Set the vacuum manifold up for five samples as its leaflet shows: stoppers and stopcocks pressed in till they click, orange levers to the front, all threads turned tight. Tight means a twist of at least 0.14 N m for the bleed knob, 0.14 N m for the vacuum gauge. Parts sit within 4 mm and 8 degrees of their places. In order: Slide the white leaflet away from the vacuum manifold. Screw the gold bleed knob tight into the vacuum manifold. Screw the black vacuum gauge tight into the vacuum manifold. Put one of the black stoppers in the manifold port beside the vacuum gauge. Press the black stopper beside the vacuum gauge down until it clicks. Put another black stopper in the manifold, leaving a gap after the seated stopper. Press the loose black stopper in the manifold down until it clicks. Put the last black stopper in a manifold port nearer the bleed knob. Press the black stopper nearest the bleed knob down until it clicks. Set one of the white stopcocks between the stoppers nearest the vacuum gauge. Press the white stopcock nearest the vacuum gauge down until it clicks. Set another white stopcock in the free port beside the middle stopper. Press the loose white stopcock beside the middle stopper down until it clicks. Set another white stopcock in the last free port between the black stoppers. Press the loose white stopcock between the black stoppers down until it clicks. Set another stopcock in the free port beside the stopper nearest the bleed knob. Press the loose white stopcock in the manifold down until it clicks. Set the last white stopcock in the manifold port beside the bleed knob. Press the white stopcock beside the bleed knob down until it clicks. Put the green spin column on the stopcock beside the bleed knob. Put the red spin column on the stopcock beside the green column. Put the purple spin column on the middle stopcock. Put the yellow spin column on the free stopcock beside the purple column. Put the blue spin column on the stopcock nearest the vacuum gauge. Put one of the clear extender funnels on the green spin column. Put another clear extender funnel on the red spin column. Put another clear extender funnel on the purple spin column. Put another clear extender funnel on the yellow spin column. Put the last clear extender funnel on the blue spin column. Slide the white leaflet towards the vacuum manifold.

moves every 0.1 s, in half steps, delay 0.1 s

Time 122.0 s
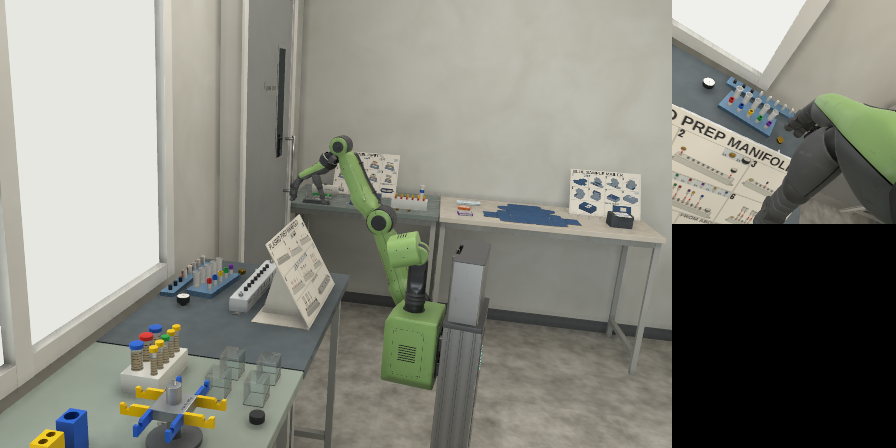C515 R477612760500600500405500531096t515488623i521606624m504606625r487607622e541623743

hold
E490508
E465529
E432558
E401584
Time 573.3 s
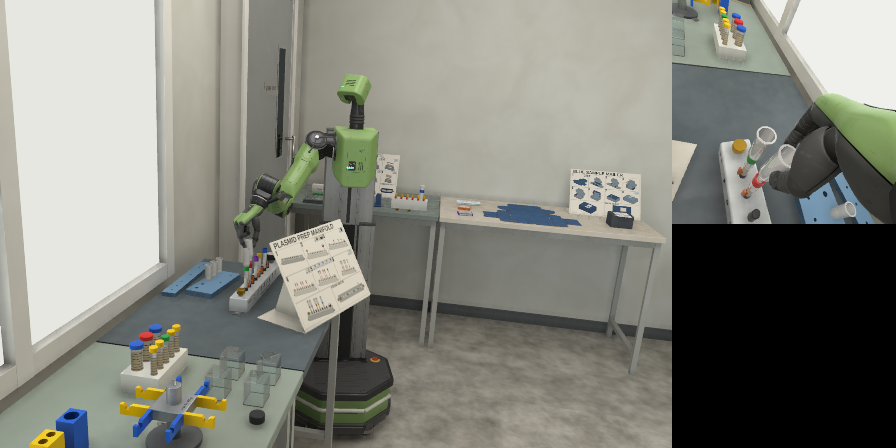C515 R429651743509599489424500435009t515530624i515563625m506545563r490543556e446635832

R503512501
R506514499500498500500t502510497i501492498
R509516495500496500500
R507510496
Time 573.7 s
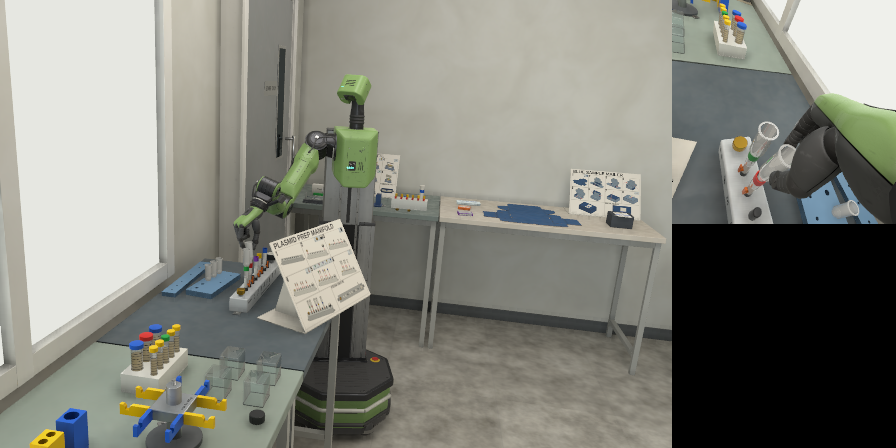C515 R429654743510599489424500435009t515530624i515563625m506545563r490543556e447636833

hold
hold
hold
R500502500t501505499i501495499
R500504500t500499500i500499500
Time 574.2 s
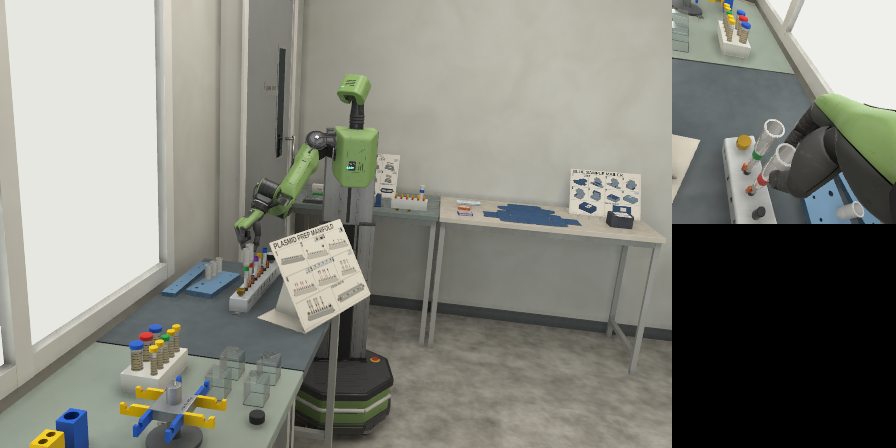C515 R430655742510599489425500434009t516530624i515564625m506545563r490543556e447636833

Rt500498500i500501500
R502498499t500498500i500503500
R502480499t500497500i500504500
R499466503500502500500t500492500i500508500m500500502r500499502
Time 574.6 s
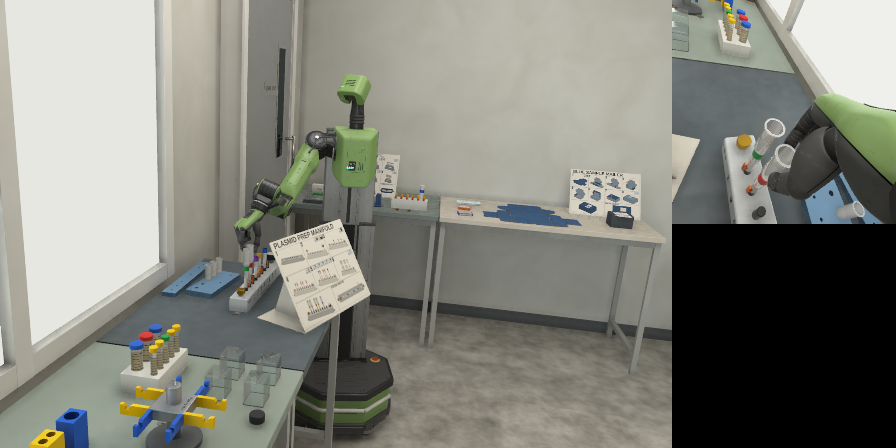C515 R430654742510599489425500434013t515527624i515567625m506545563r490543556e447636833

R487486514501506502500t500491500i500509500m500500506r500499505
R474522527504508502500t500493500r500499505
R460552539508508507500m500500506r500499505
R454562548510504510500t500498500m500500505r500499505
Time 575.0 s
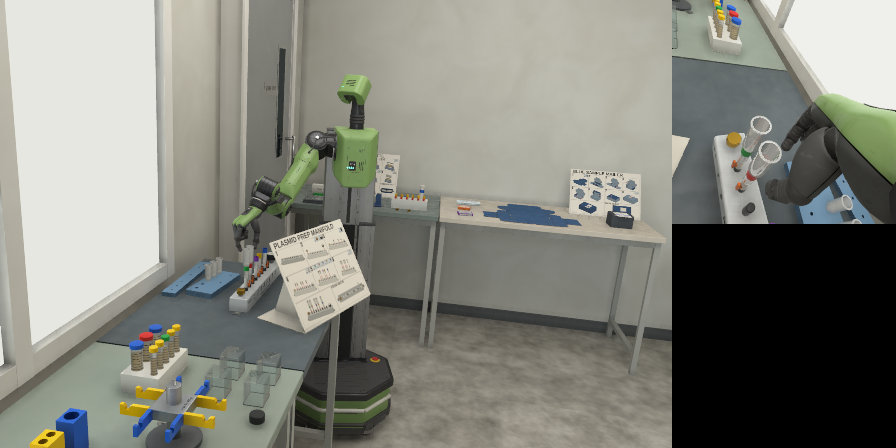C515 R425657748507599491422500438026t515519624i515575625m506544569r490542561e444637836

R451568551513502511500i500501500m500499505r500499504
R451566551514500513500r500499503
R452562549512504509500
R458554543508508507500
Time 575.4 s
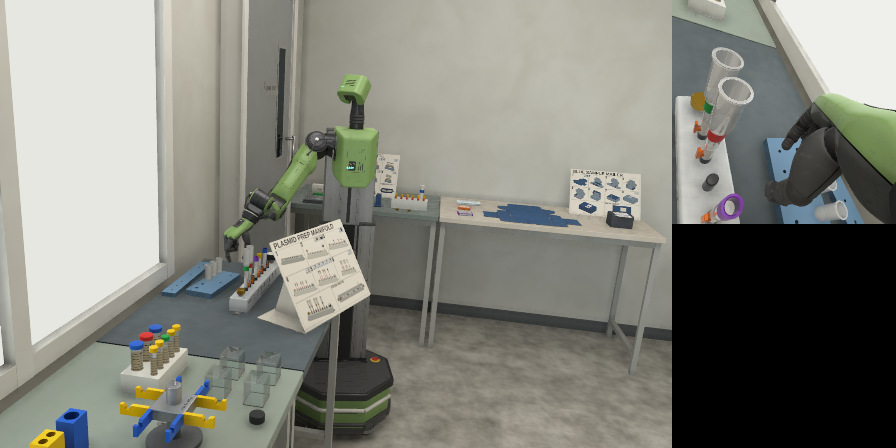C515 R414671759499600501421500439027t515518624i515576625m506543574r490540565e438642846

R476532526504506502500
hold
hold
hold
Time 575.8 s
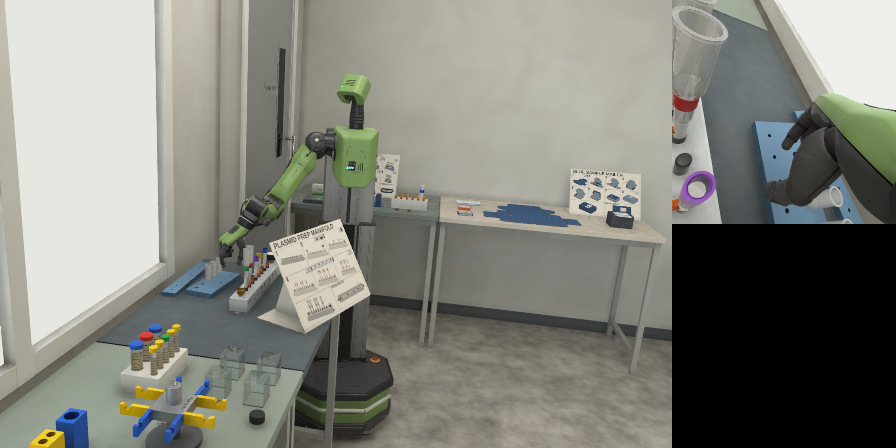C515 R411675762498600502419500441027t515518624i515576625m506543574r490540566e436643848

R500500500
R498500501
R498492501e500492500
R500476500e500476500
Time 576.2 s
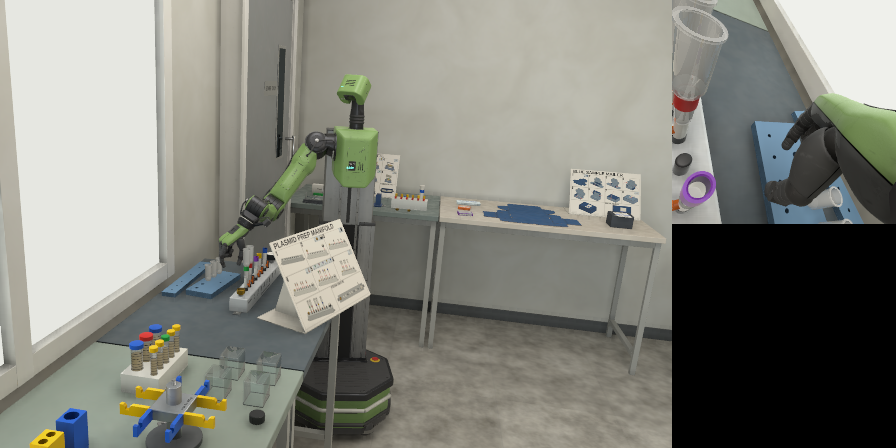C515 R411675762498600503419500441027t515518624i515576625m506543574r490540566e436642848

R502458499e500462500
R501448502e499456498
R501448502e499456498
R500452500e499456498
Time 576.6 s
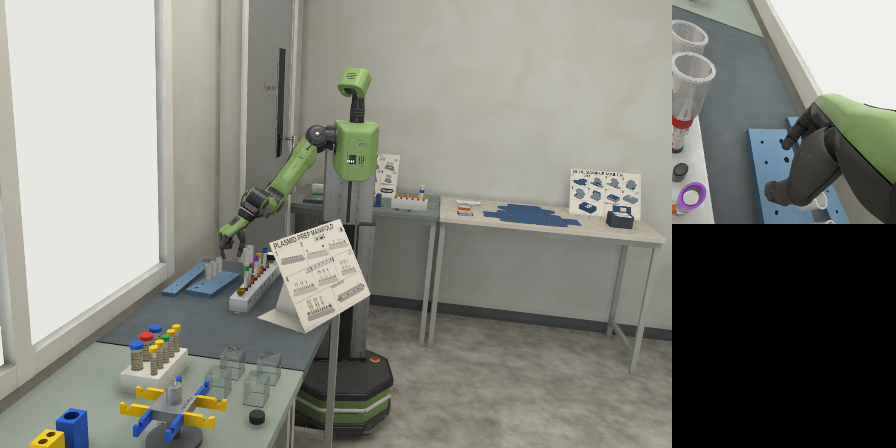C515 R411664762498600503419500441027t515518624i515576625m506543574r490540566e436633848

R500456500e500456500
R500456500e500456500
R500458500e500456500
R501466502e501458502
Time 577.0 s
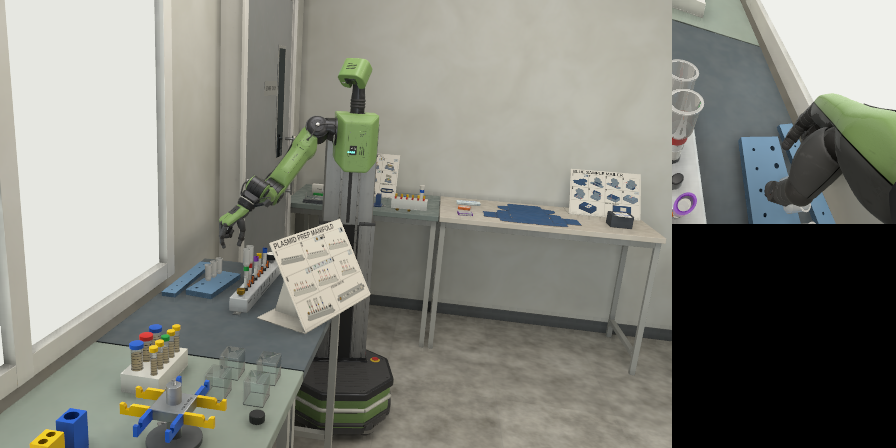C515 R411655762498600503419500441027t515518624i515576625m506543574r490540566e436624848

R501480502e502472503
hold
hold
hold
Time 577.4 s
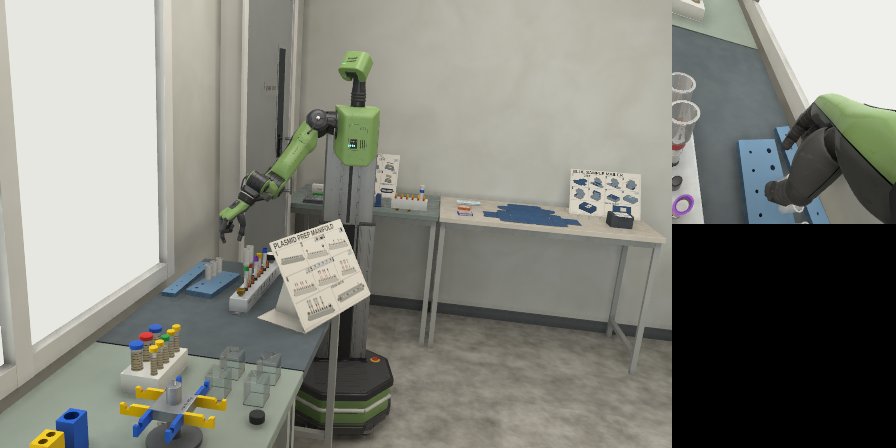C515 R411653762498600503419500441027t515518624i515576625m506543574r490540566e436620849

hold
hold
R484516516500508500500
R466536533500518500500
R453556550500526500500
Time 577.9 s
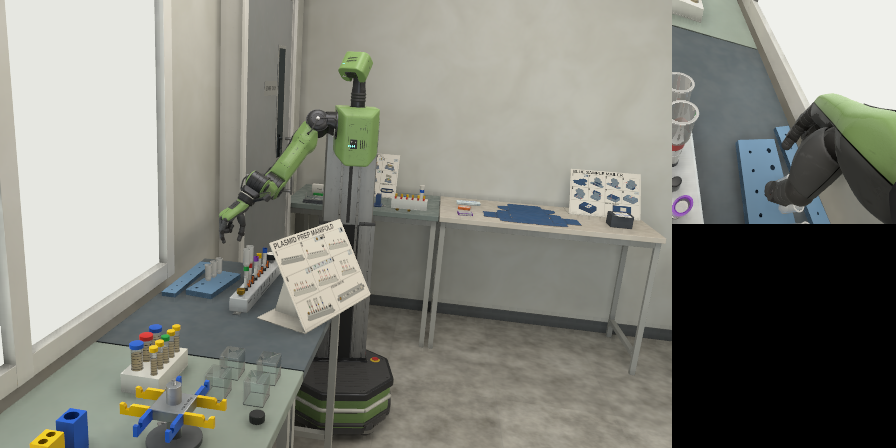C515 R409655764498600503417500444027t515518624i515576625m506543574r490540566e435621851

R445562557500530500500
R444564560500530500500
R449560555500528500500
R455550547500524500500
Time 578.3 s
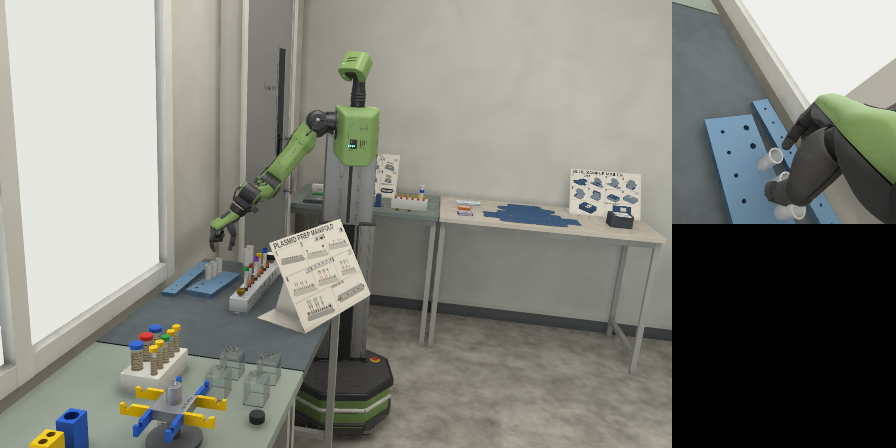C515 R398668776499600503407500463027t515518624i515576625m506543574r490540566e430622859

R467536535500518500500
R481518520500510500500
hold
hold
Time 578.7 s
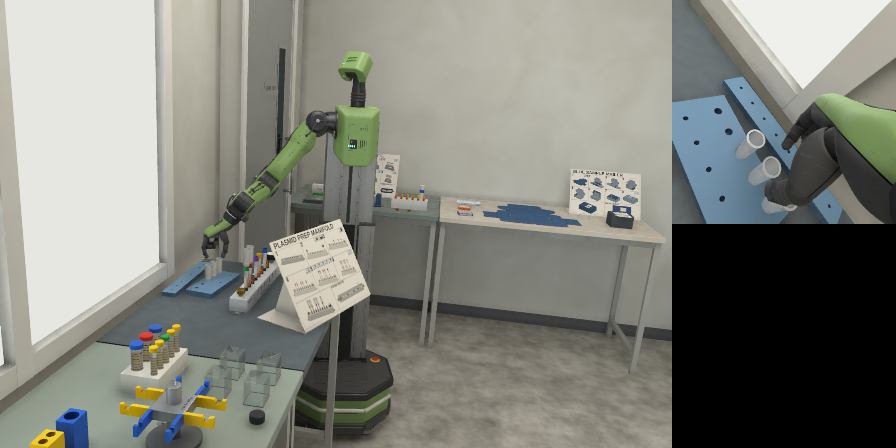C515 R392675782499600503403500474027t515518624i515576625m506543574r490540566e429622861

hold
hold
R502518499500492500500t500504500i500497500
R502536499500486500500t500512500i500489500
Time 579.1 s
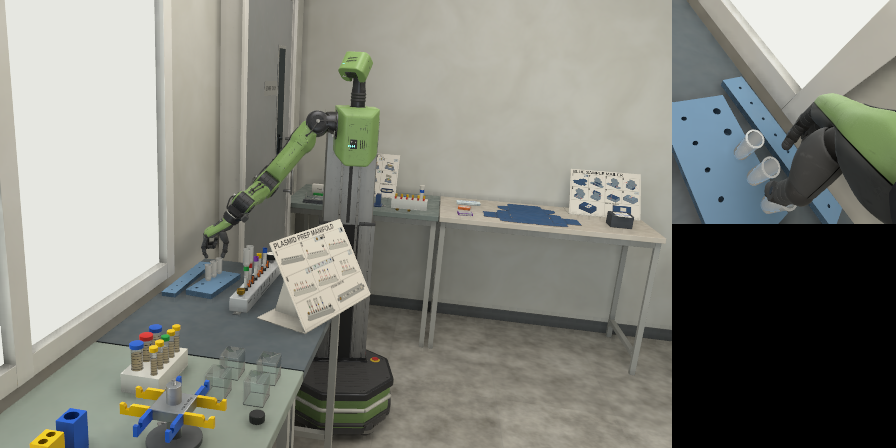C515 R392675782499600503404500473027t515518624i515576625m506543574r490540566e429622862

R502538499500486500500i500489500
R502528499500488500500t500510500i500489500
R502516499t500501500i500498500
Rt500505499i501494499m500500498r500500498
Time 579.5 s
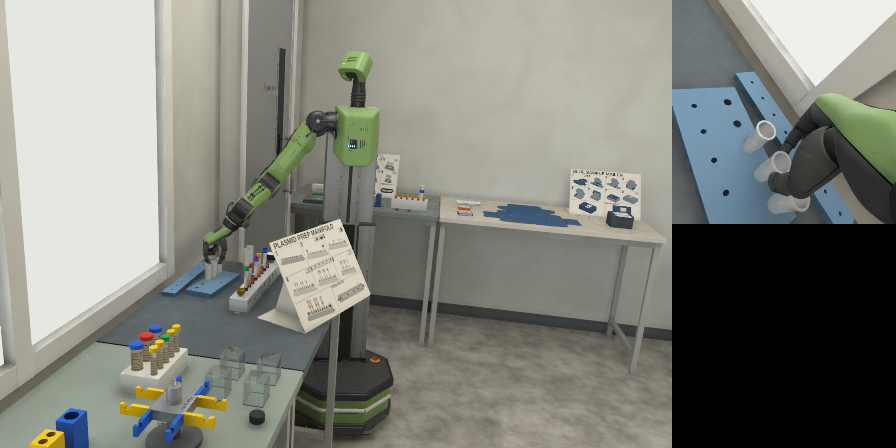C515 R392682782499600503407500464010t515529624i515565625m506543574r490540566e430624862

Rt501509497i502490497m500500497r500500497
Ri501491497m500500497
Rt501510497i501490497m500500497r500500497
Rm500500497r500500497
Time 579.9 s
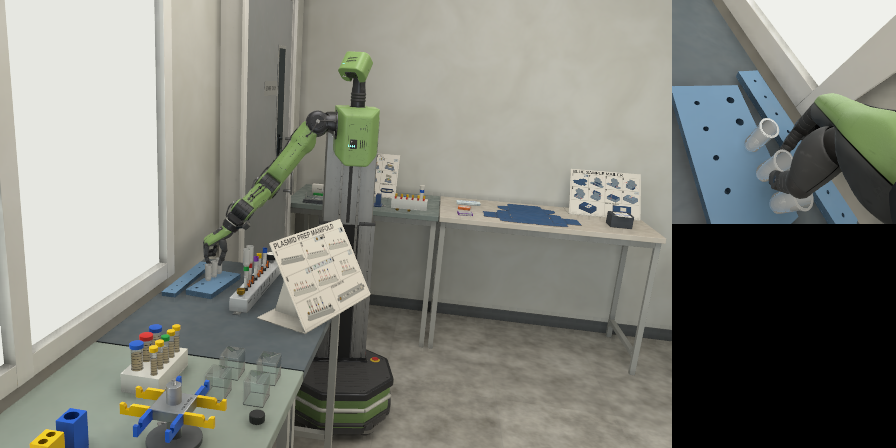C515 R392682782499600503407500464009t515530624i516564625m506543571r490540563e430624862

Rm500500497
R500496500m500500497r500501497
R500478500500508500500
R503458498500512500500m500500497r500501497
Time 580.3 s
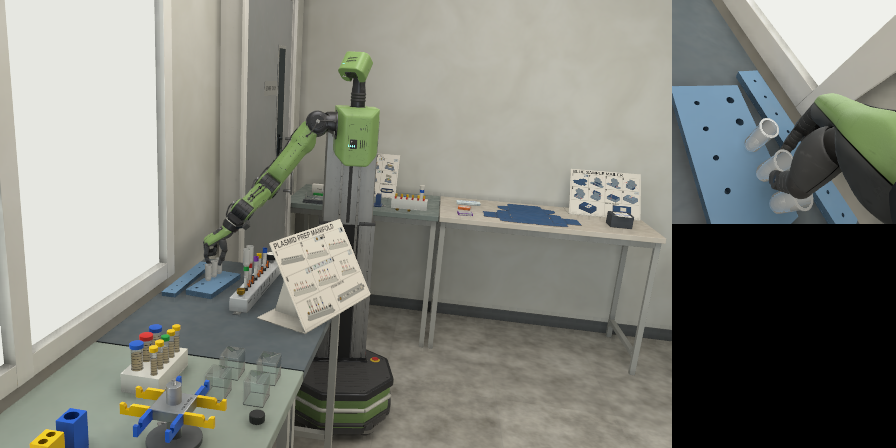C515 R392682782499600503406500465008t515530623i516564625m506544567r490541559e430623862

R523452487500502500500
R543454478500488500500m500500497r500501498
R563446469500478500500
R575438462500472500500
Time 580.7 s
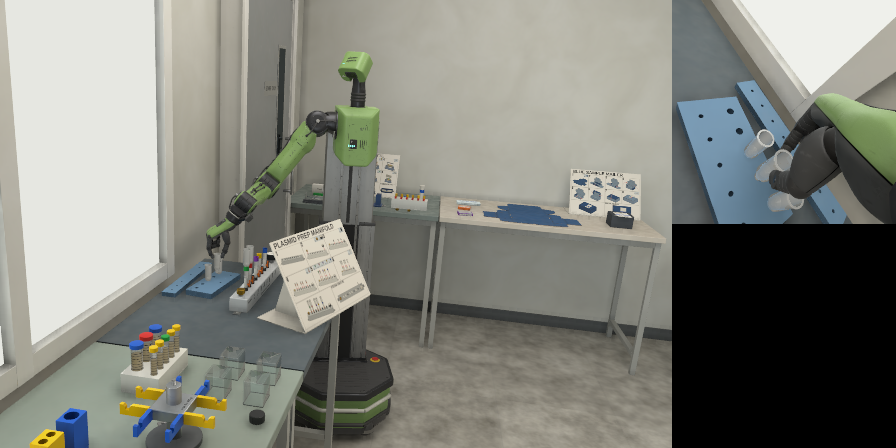C515 R398672779499600503407500463008t515530623i515564625m507544564r490542556e431623861

R581434456500468500500m500501499r500501499
R581434456500466500500
R582436455500466500500
R583438457500464500500
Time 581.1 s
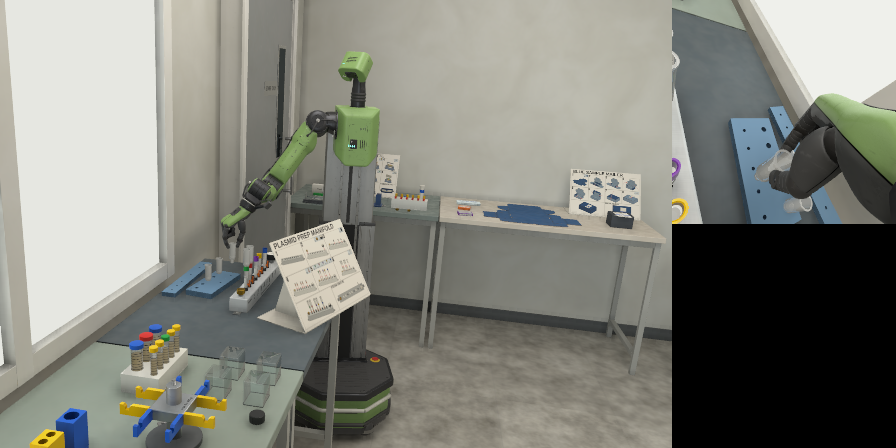C515 R414658770498600502418500442009t515530623i515564625m507544563r490543555e436624855

R578446460500466500500
R570456462500470500500
R556478470502476499500
R543498478500480500500
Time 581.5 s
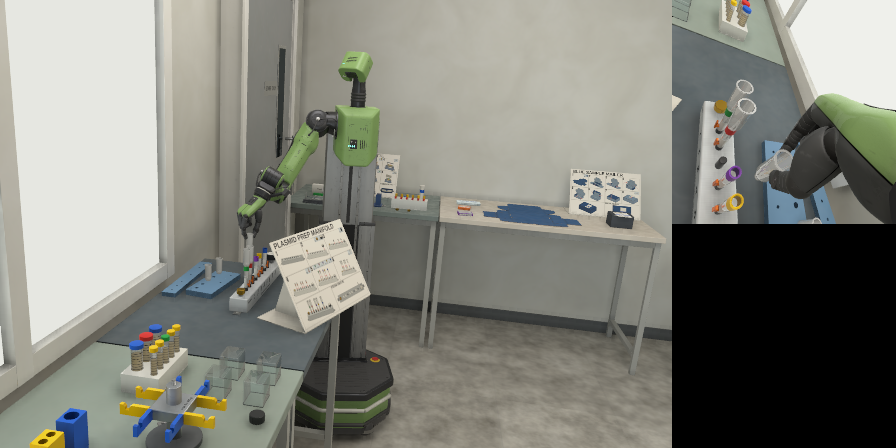C515 R430647761497600502435500424009t515530623i515564625m507545563r490543555e444625848

R523506487
hold
R502500499500500500500
hold
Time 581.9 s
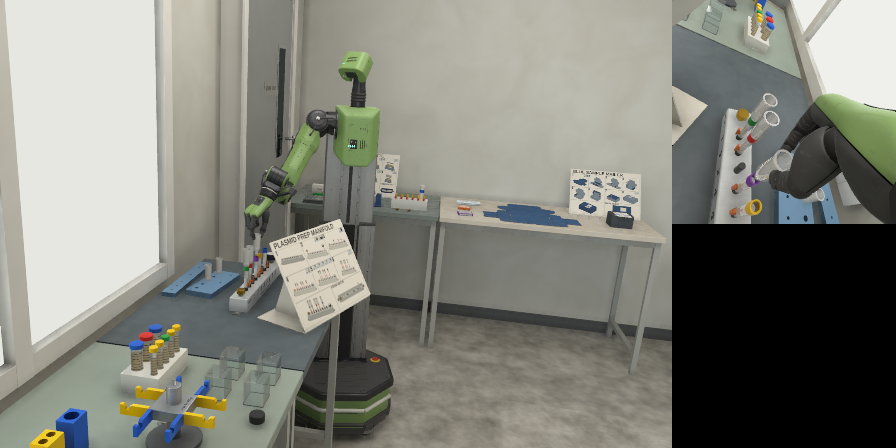C515 R434647759498600502440500420009t515530623i515564625m507545563r490543555e446625848

R500502500
R499502503
R499504503
R499506503
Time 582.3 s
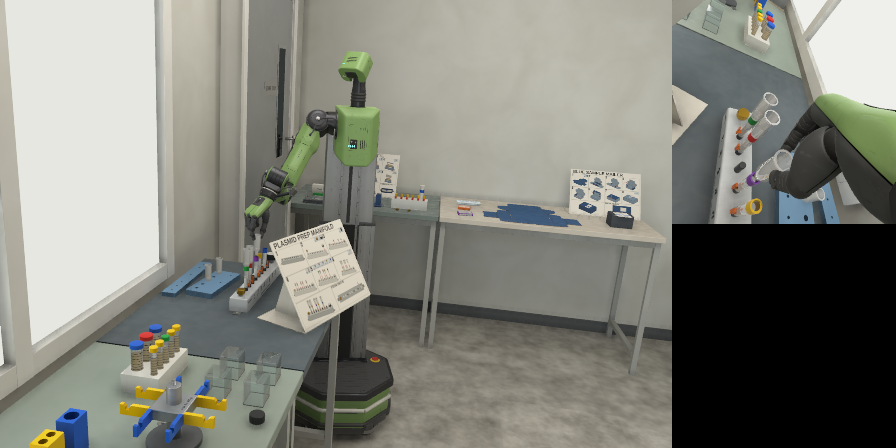C515 R434648760497600502440500420009t515530623i515564625m507545563r490543555e446625848

R501508502
R500508500
R500510500
R500514500500498500500
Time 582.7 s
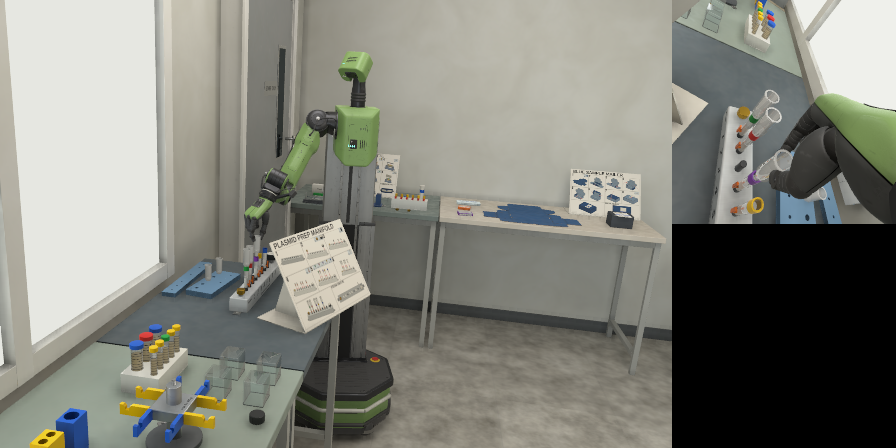C515 R434650760498600502440500420009t515530623i515564625m507545563r490543555e446626849

R501516502
R501512502
hold
hold
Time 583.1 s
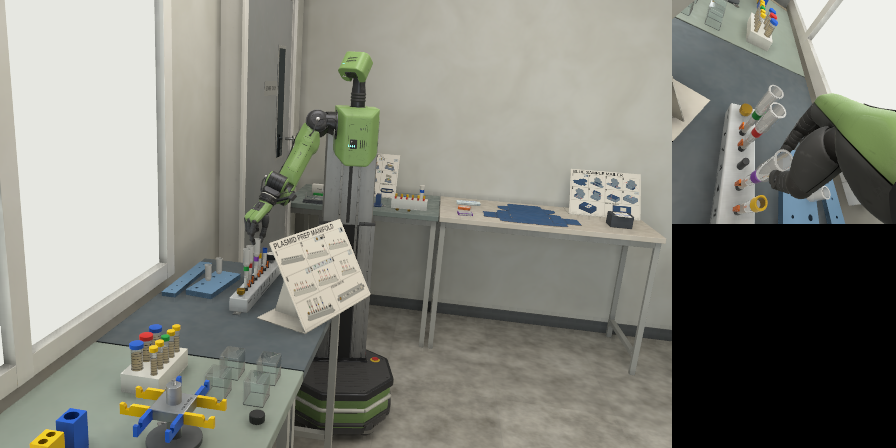C515 R434652760498600502441500419009t515530623i515564625m507545563r490543555e446626850

hold
Rt500505499i500495499
R500502500t499500500i500499500
Rt500498500i500501500
R500500500t500497500i500503500
